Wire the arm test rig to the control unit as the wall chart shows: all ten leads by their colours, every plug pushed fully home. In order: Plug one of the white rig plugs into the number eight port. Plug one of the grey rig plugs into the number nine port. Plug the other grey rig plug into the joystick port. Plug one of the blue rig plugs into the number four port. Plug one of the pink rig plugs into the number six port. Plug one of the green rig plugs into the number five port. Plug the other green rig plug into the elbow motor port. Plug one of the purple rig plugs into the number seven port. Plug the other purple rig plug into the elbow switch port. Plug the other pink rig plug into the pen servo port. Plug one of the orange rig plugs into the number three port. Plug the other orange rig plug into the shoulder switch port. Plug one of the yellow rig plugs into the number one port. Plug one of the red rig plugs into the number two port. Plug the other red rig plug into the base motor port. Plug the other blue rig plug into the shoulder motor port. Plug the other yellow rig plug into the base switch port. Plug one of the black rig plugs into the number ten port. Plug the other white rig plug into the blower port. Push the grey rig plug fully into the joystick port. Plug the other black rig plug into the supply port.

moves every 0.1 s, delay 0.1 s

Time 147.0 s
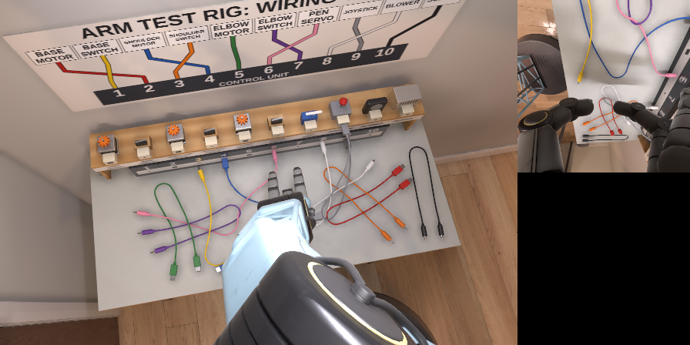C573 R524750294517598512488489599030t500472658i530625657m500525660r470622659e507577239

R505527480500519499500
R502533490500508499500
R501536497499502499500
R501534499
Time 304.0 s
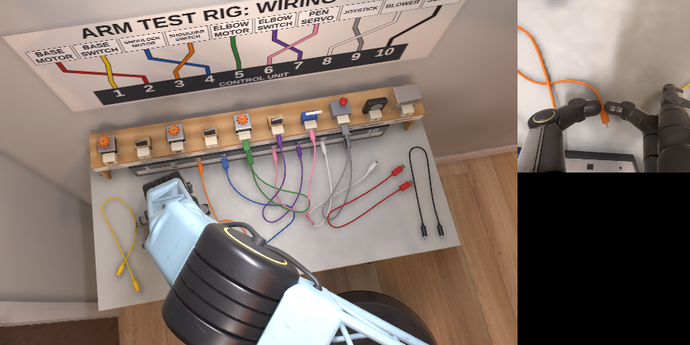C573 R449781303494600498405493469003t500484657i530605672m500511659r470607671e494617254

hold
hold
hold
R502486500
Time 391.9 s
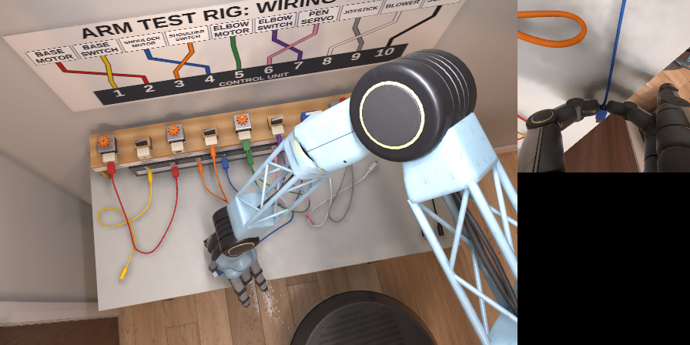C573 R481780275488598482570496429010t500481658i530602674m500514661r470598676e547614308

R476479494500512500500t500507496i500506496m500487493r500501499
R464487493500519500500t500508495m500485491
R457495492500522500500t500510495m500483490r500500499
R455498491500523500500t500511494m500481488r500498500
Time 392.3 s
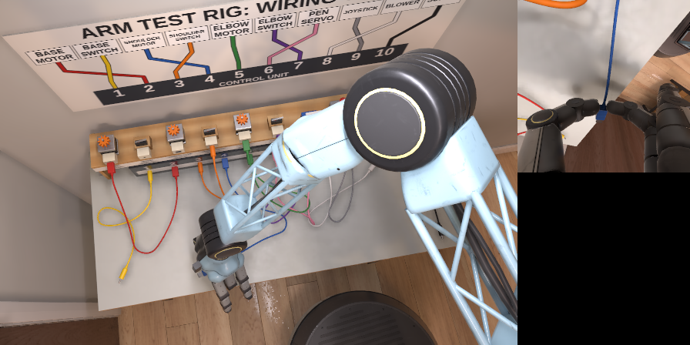C573 R471772273485598485556496417010t500481658i530603674m500514661r470598675e541607301

R456499492500524500500t500512493m500479487r500497501
R456497493501526500500t500514492m500477485
R462489500501530500500
R471480509501534500500
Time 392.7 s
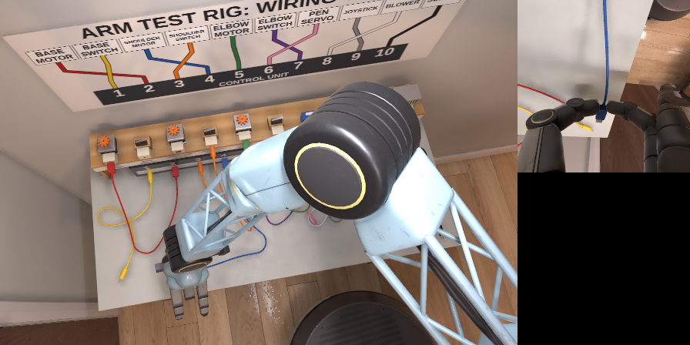C573 R451771269481598491522495402010t500481658i530603673m500514661r470596676e523605287

R488471520501535500500
R501464529501535500500
R509462536501535500500
R514465540501535500500
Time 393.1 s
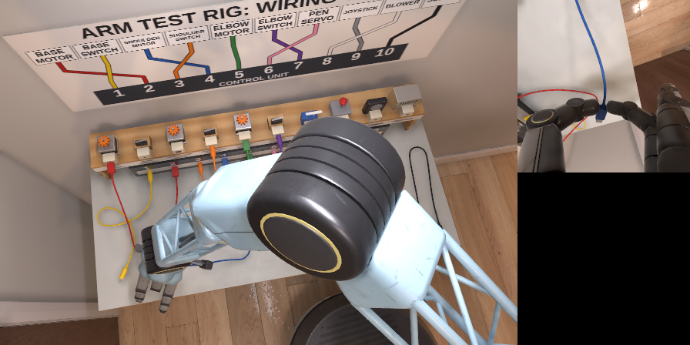C573 R444760278479598502469496405009t500481658i530603673m500514661r470595676e517592272

R518473546500532499500
R520480550500528499500
R521488553501525499500
R518494550501523499500
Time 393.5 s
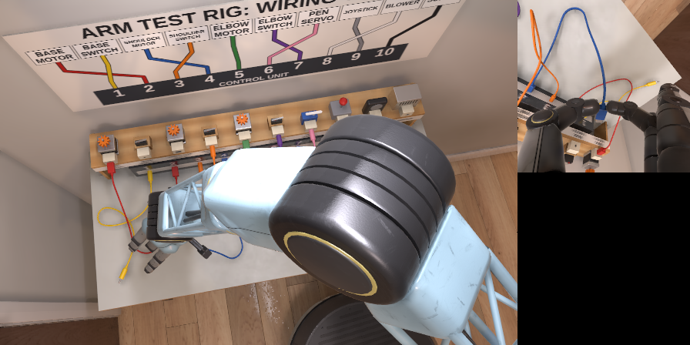C573 R451747297482598512428495431009t500481658i530603673m500514661r470595676e522582269

R506501544501521500500
R498507540501520500500
R494511533500516499500
R493511527500511499500
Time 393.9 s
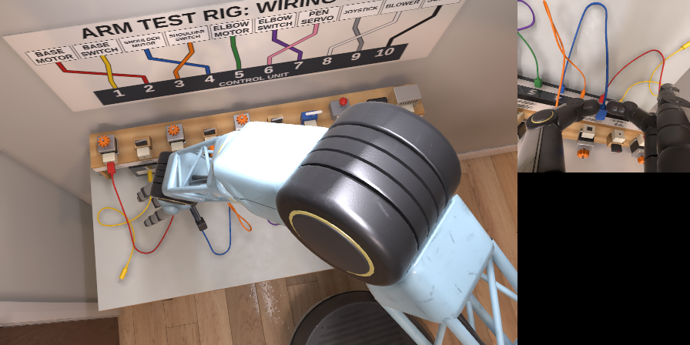C573 R456747317488598517409496458009t500481658i530603673m500514661r470595676e522585273

R495510521501506500500
R496507516
R498504508
Rt500511494i500504497m500482489r500498501
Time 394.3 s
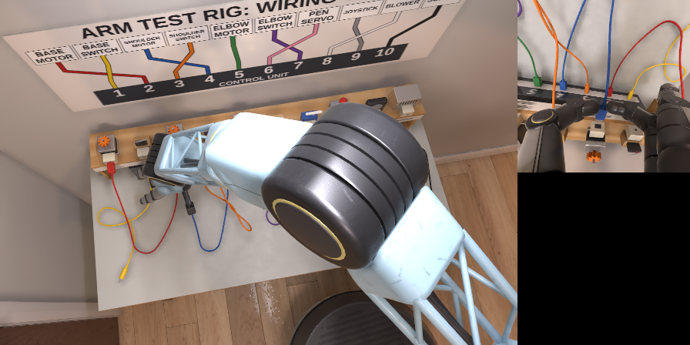C573 R453751327490598519405497469009t500481658i530603673m500514661r470595676e520593277

Rt500507496i500503498m500487493r500496502
Rt500506496m500489493r500498501
R501500501i500505497
R500499502r500501499
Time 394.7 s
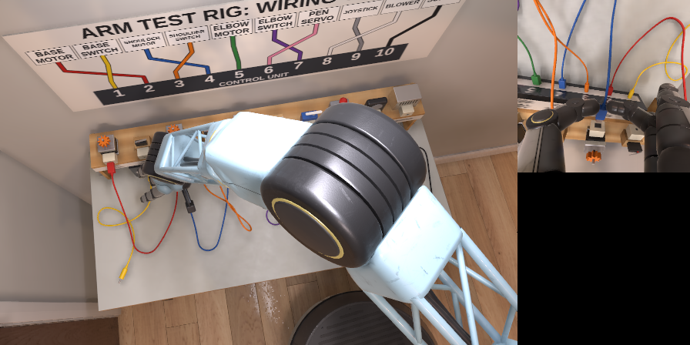C573 R453752328490598519405497468010t500481658i530602674m500514661r470592677e520593277

R500499503500501500500
R499499504
R499499505
R499499505
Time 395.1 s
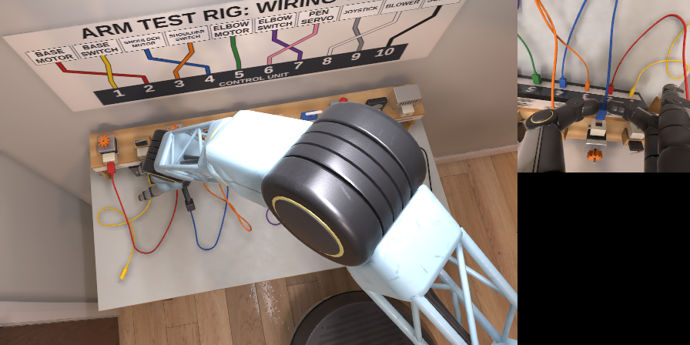C573 R453751329490598519405497469010t500481658i530606671m500514661r470593676e520594277

R500499504
R499500503
R499502503
R499503503
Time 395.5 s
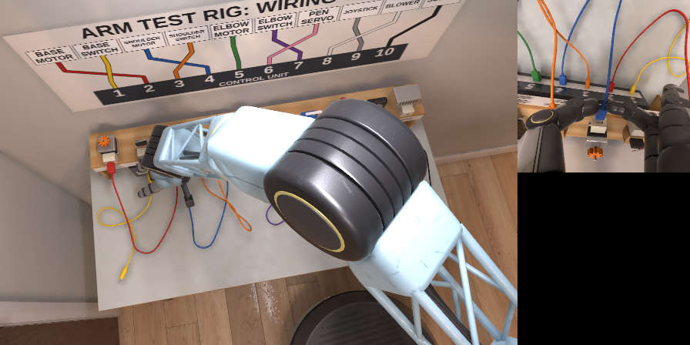C573 R452751331490598519405497469010t500481658i530606671m500514661r470593676e521594278

R499502504
R499500504
R500499504
hold
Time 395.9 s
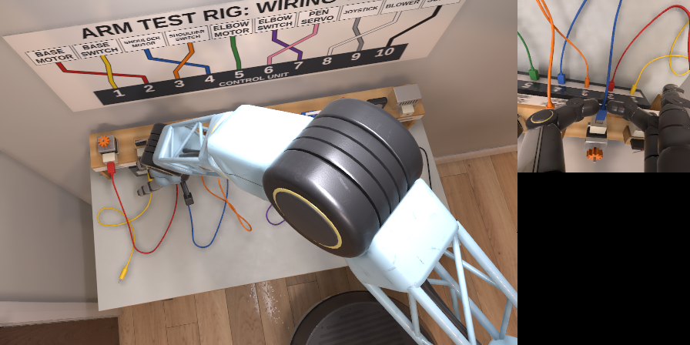C573 R452752332490598519405497469010t500481658i530606671m500514661r470593676e521596279

Rt500508496i500501499m500486492r500501500
Rt500509495m500484490
Rt500511494m500482489
Rt500513493m500479487
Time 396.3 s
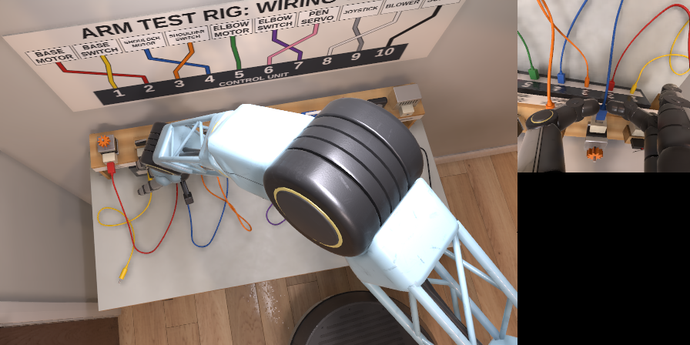C573 R452752333490598519405497469010t500481658i530604673m500514661r470594676e521596279

R500500504t500514492m500477485
R500500505
R500500506
R499499507
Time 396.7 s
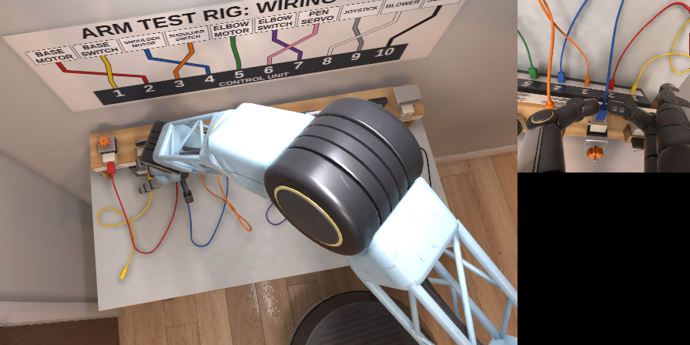C573 R452752333490598519405497469009t500481658i530603674m500514661r470594676e521596280

R499499508
R499499510
R499500510
R499499509
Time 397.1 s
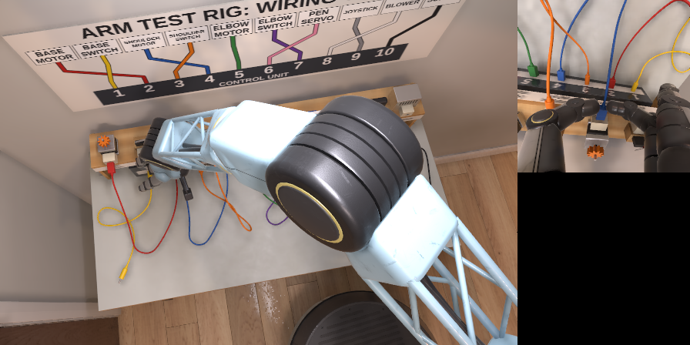C573 R451752335491598519405497469010t500481658i530603674m500514661r470594676e521597281

R499499509
hold
hold
R499499504500500500500t500507496i500503498m500488493
R500500501t500499500i500501500m500499500
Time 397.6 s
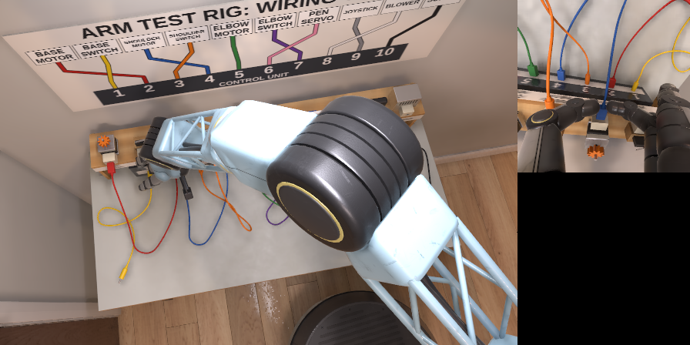C573 R451752335491598519405497469010t500481658i530603674m500514661r470594676e521598281

R501500499m500501500
R501498498m500501500
R501490493i500500501
R501482488499497500500t500499500m500501500r500502499
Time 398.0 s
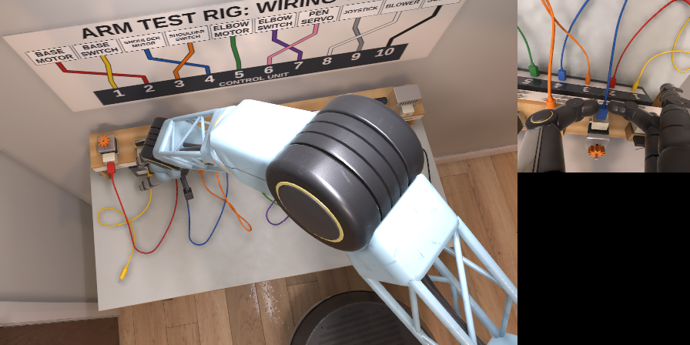C573 R452751335491598519405497470012t500481658i530603673m500516661r470594676e521597281

R499482487499487500500t500496500i500508495m500505500r500511494
R497489488498477499500t500493500i500513491m500508499r500517491
R494493488497469499500t500491500i500518487m500509499r500517490
R492494487497464498500t500495500r500515490
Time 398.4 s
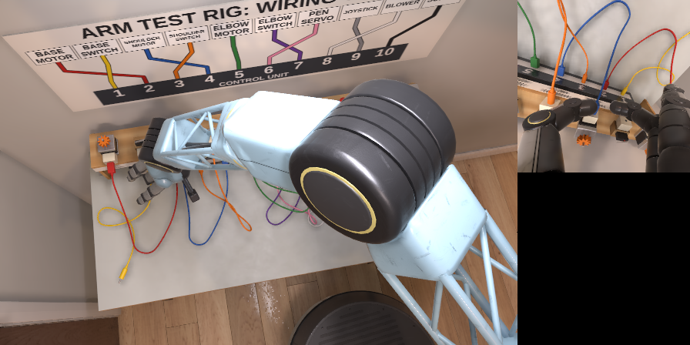C573 R451745329487598515415497447022t500476658i530609669m500521660r470608670e526591282

R492494487497461498500t500497500i500508494m500503500r500513490
R491494487497461498500i500505496r500510492
R490495486497461498500i500505496
R488496483497461497500i500505495
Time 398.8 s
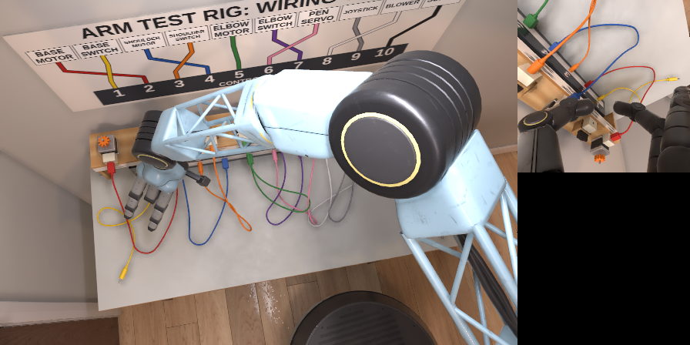C573 R447742323486599503459497409030t500472658i530619662m500525660r470622659e537595293

R483501475498462497500i500505495
R476506466499462497500i500505496r500501499
R471509459500461497500i500505496
R469510457500461497500i500504496
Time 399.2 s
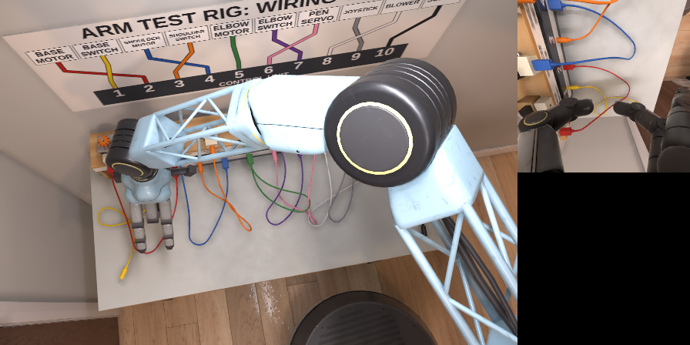C573 R438743310492600494517495402030t500472658i530622659m500525660r470624657e537605298

R469510456501462497500
R469510456501462497500i500502498
R469510455502461497500i500503497
R471511457502462498500i500505496
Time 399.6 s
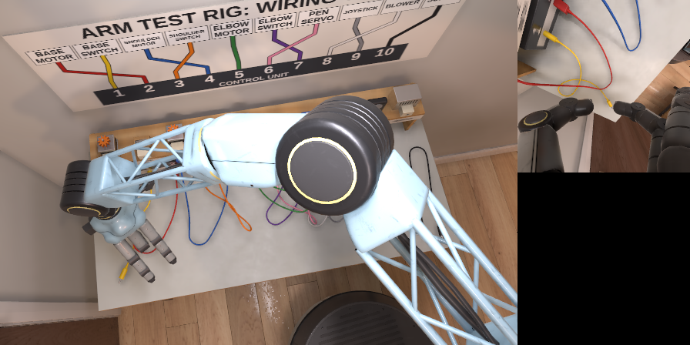C573 R425748291501600493569494428030t500472658i530622660m500525660r470624657e524616293

R474515462502467499500
R480521470502474499500i500502498
R487528481502484500500
R494534491501493500500
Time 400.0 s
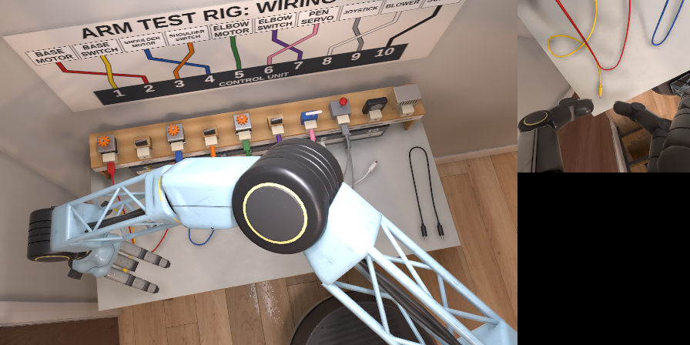C573 R414756276506600497594493467030t500472658i530625657m500525660r470625657e511627283

R500536497e494527498
R501534500
R500531500
R500526500
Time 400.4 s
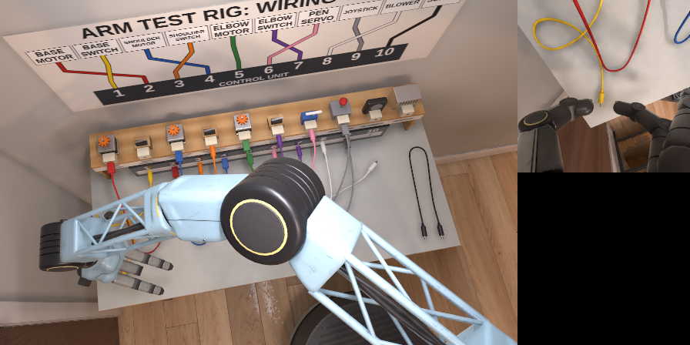C573 R414771275507600498595493470030t500472658i530625657m500525660r470624657e506638281

R501516500
hold
R501500501
hold
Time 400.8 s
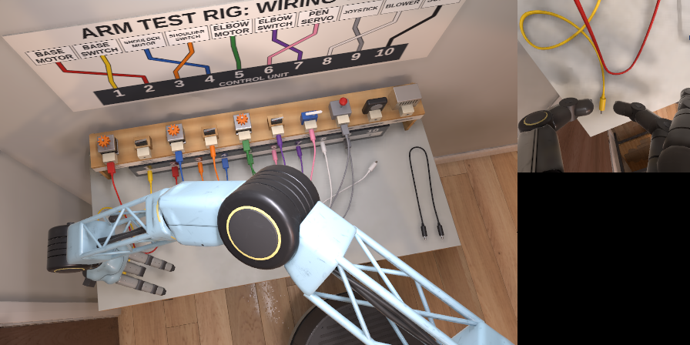C573 R413777275506600498595493470030t500472658i530625657m500525660r470625657e505644280

hold
hold
R500507496500502501500t500504500m500497500
R499515492500504501500t500505500m500495500
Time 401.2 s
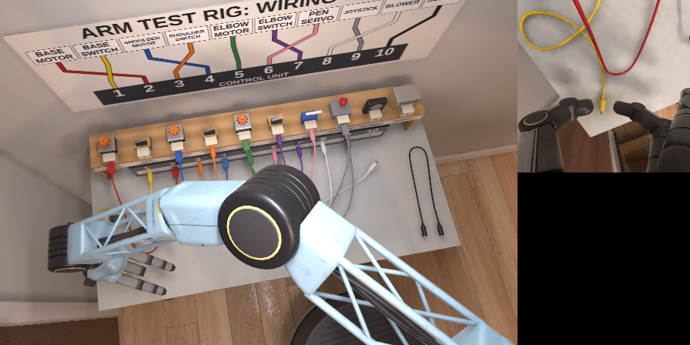C573 R413777275506600498595494469030t500472658i530625657m500525660r470625657e505644280

R499518492500503500500t500505500m500495500
R499515494500502500500t500504500m500495500
R500512497t500503500m500497500
R501510499t500500499m500498499r500500501
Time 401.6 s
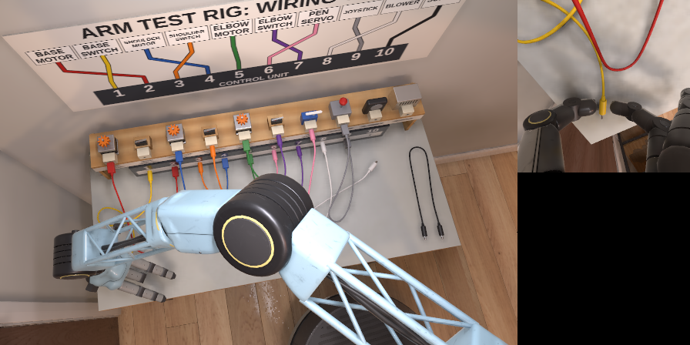C573 R413784272506600498593494465019t500477658i530625657m500519660r470625657e504648278

R500506500t500504497i500495504m500491496r500496504
Rt500501500i500499500m500500501r500500501
Rt500502500i500499501m500497499r500498501
Rt500500502i500503498m500501502r500502498
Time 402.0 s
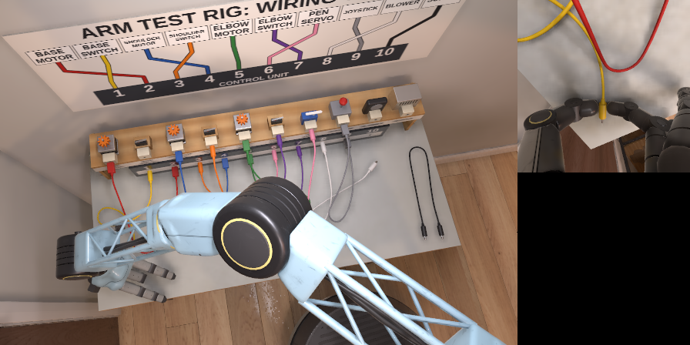C573 R413787272505600498593494465013t500480657i530622659m500515659r470624658e503650277

Rt500503501m500496501r500502498
Rt500504501
R501500500t500505500m500495500
Rt500501499m500496498
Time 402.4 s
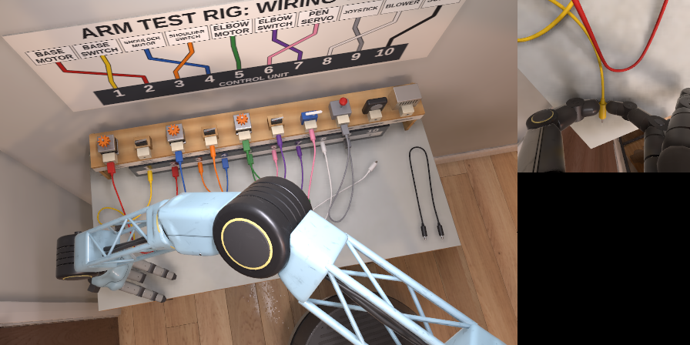C573 R413786272505600498594494465008t500482658i530625657m500513661r470622660e503650277

Rt500506496i500497503m500488492r500499500
Rt500510493i500493506m500481487r500496503
Rt500512493i500491508m500480487r500493505
Rt500513493i500492506m500480488r500494504
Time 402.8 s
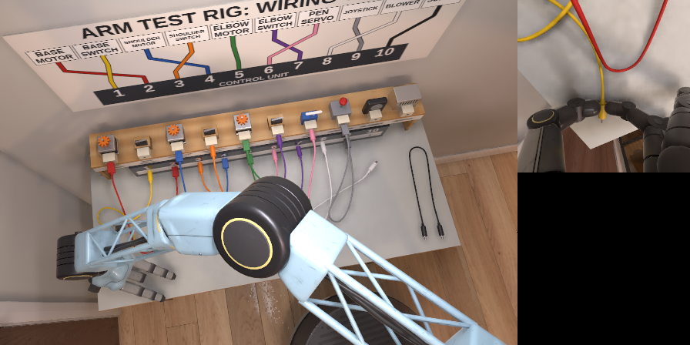C573 R413787272505600498594494465004t500483657i530620661m500511659r470615665e503650277

Ri500492506r500497502
Ri500494504m500480488r500499501
R500497500i500498501
R500493500
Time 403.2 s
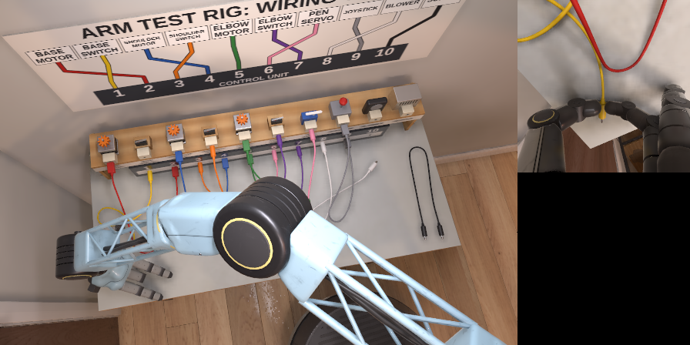C573 R413786272506600497593494465004t500484657i530608670m500511659r470609670e503650277

R500486500i500501499r500499500
R500482501
R500487500
Rr500495503
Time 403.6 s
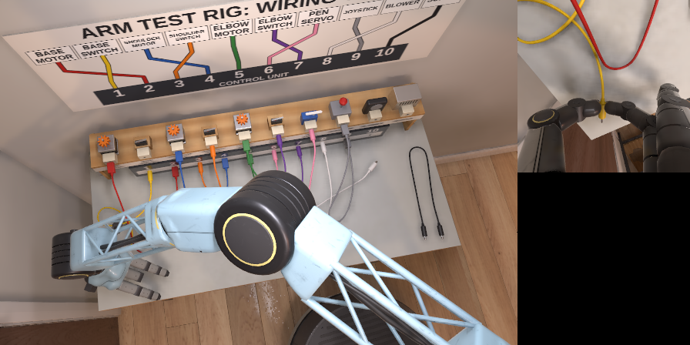C573 R413780272505600498594494465004t500484657i530603674m500511659r470607670e504645278

Rr500493504
hold
R501497500
R501485500r500497501
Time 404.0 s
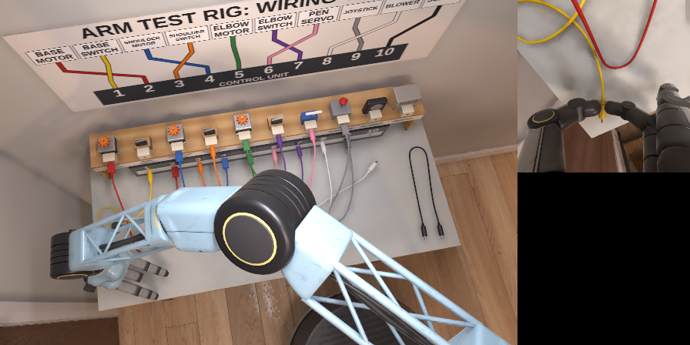C573 R413780272505600498594494465004t500484657i530602674m500511659r470601674e504645278

R500470500500502500500e506479505
R501457501500508500500r500497501e507471506
R502453502500515500500r500496501e509465505
R502466503500525500500
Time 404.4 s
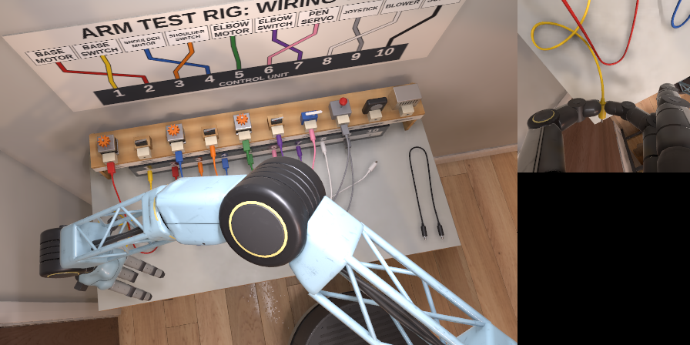C573 R413766272505600498590495457004t500484657i530602674m500511659r470597675e506636280

R503483503500533499500
R504495504500537499500
R505498505500537500500
R507496507500537500500
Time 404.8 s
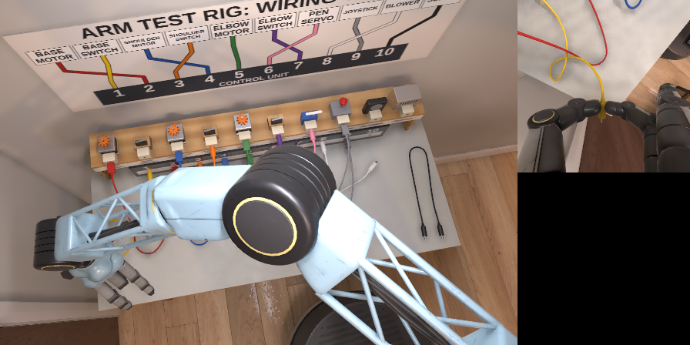C573 R415759273503600496558495419004t500484657i530602674m500511659r470594676e508626280

R509493510499537500500
R511488515499537500500
R515484519500537500500
R517480522500537500500
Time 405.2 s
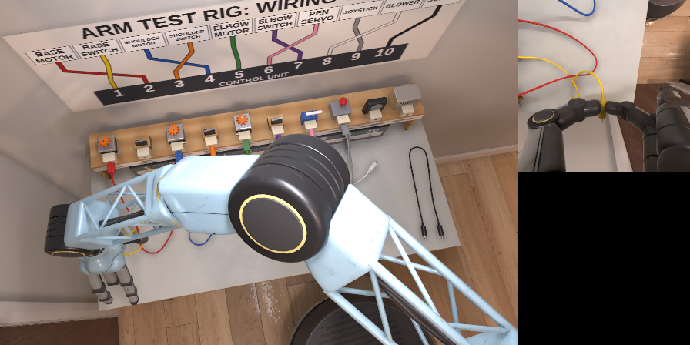C573 R419755279500600494505494400004t500484657i530602674m500511659r470594676e511618280

R518479523500537500500
R518480526498536500500
R518482527496536501500e522480512
R515487531492535504500
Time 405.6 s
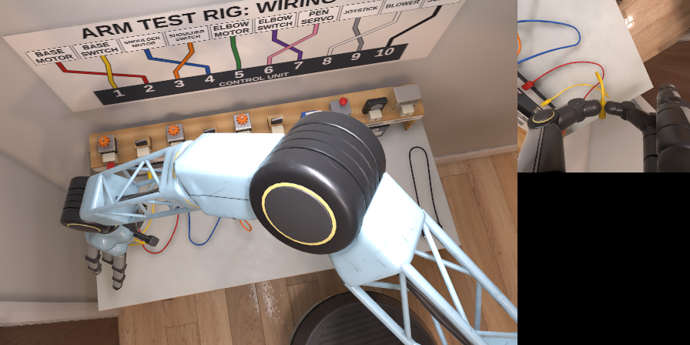C573 R426747289496600494451493413004t500484657i530602674m500511659r470594676e517606281

R512492534490534508500
R510499537488532512500
R507503538489530515500
R505508540493527512500
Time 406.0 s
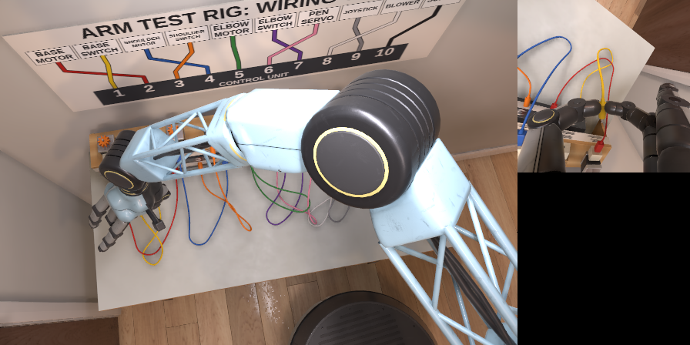C573 R431744304477596486417473451004t500484657i530602674m500511659r470595676e530603292

R504512538496524507500
R500513533499518503500
R499512529500512501500
R499510523501506501500
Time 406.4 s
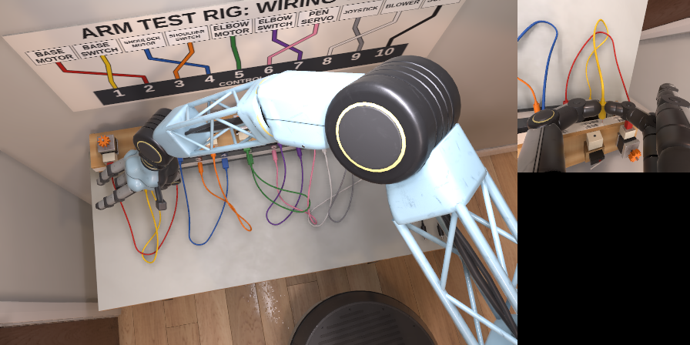C573 R431749320464593491409463481004t500484657i530602674m500511659r470595676e538607299

R499508517501503501500
R498504509
hold
hold
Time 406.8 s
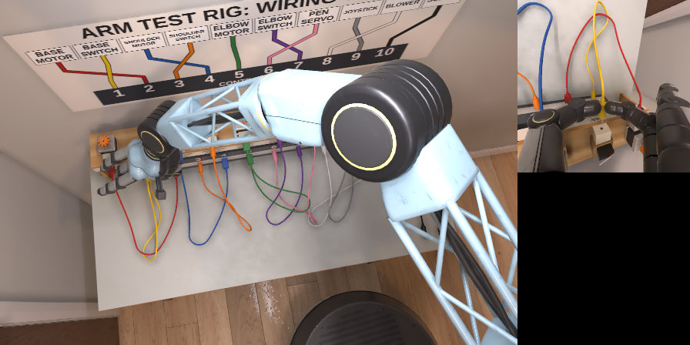C573 R431752326463593493409463485004t500484657i530602674m500511659r470595676e538611301

hold
hold
R500500501
R500499502
R500499504
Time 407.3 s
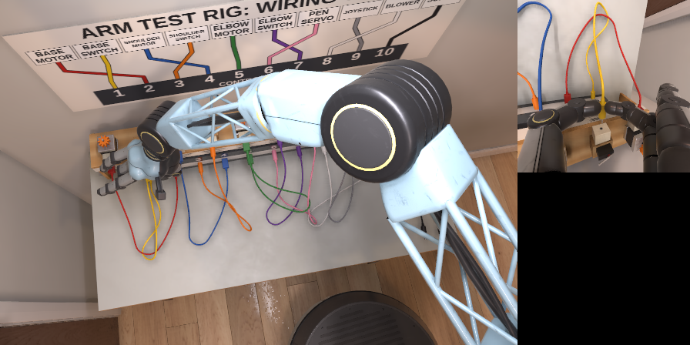C573 R431752326463593493409463484004t500484657i530602674m500511659r470595676e537611301

R500499504
R500499504
R500499504
R499500504
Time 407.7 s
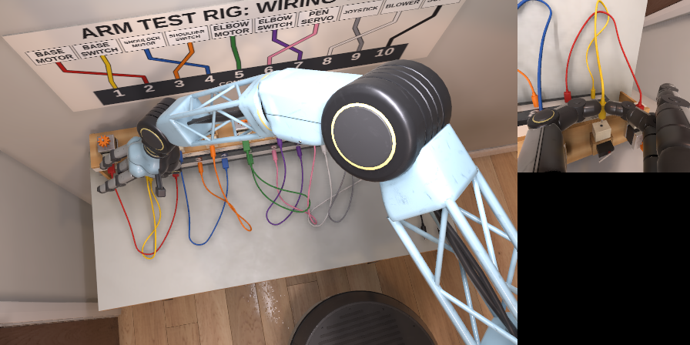C573 R431751328463593493409463484004t500484657i530602674m500511659r470595676e538612301

R499502503
R498503503
R498503503
R498502504
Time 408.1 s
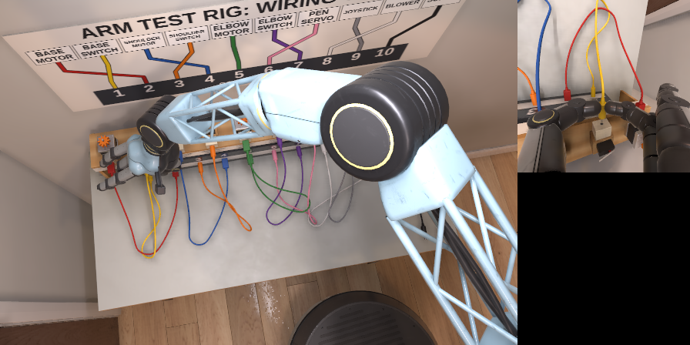C573 R430752330463593493409463484004t500484657i530602674m500511659r470595676e538613302

R499500504
R500499503
hold
R500500501
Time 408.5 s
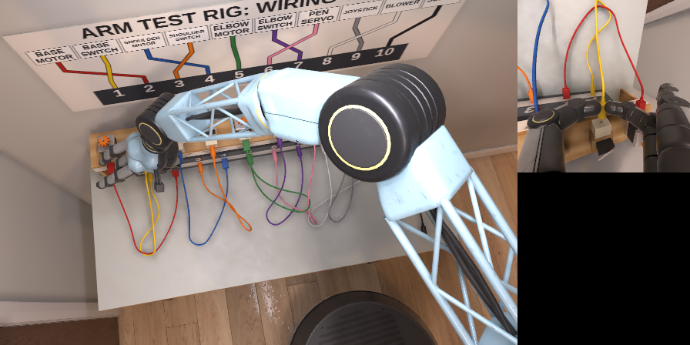C573 R430752331463593493409463485004t500484657i530602674m500511659r470595676e537615302

hold
hold
R500500502
R500500503
R499500505
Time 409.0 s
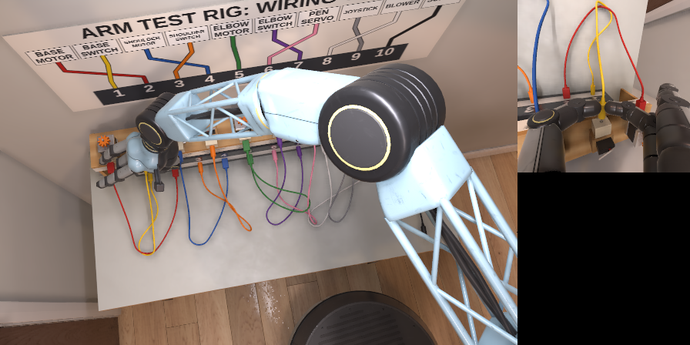C573 R430752331463593493409463485004t500484657i530602674m500511659r470595676e537615302

R499500506
R499500506
R500500506
R499500507
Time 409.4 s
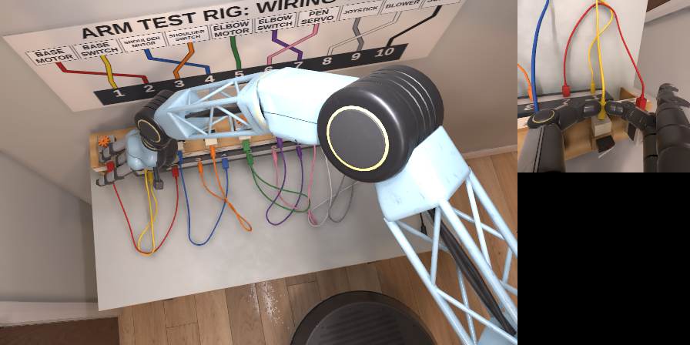C573 R429752332464593493408463485004t500484657i530602674m500511659r470595676e537615302

R499500509
R499500509
R499500510
R499500509
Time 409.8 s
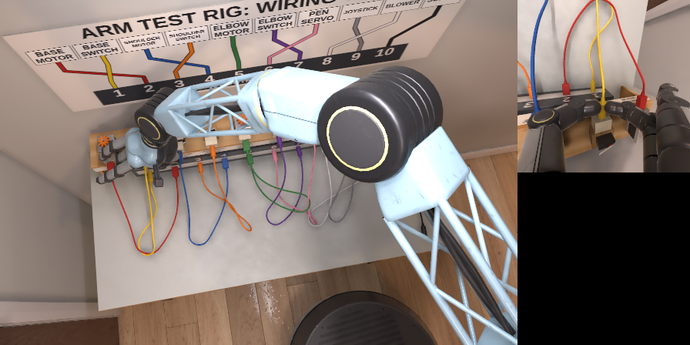C573 R429752334464593493408463485004t500484657i530602674m500511659r470595676e537616303

hold
hold
hold
hold
R499500504t500507496i500503498m500488493
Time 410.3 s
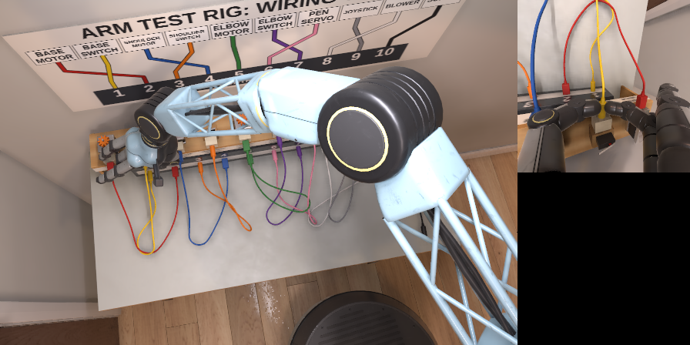C573 R429752334464593493408463485004t500484657i530602674m500511659r470595676e537617303

R500500500500500500500t500501500i500501500m500498500
R500500499t500499500m500501500
R501499499
R504492496t500499499m500500499
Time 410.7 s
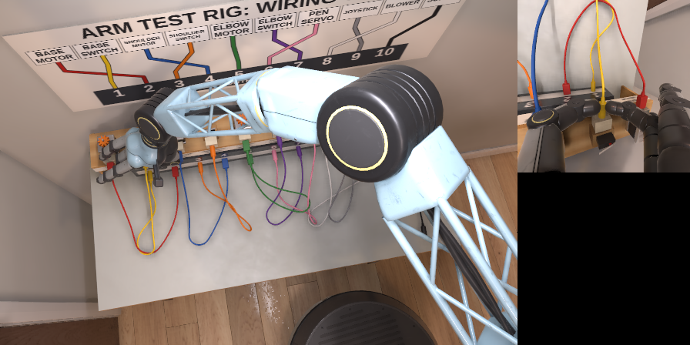C573 R429752334464593493408463485007t500483657i530602674m500513660r470595676e537616302

R509484493500500499500t500500499i500499501m500499499
R517481487501500496500t500497500i500507495m500504500r500510495
R524483482502499492500t500493501i500511492m500508501r500516491
R528486480502499490500t500490501i500516488m500511500r500521488
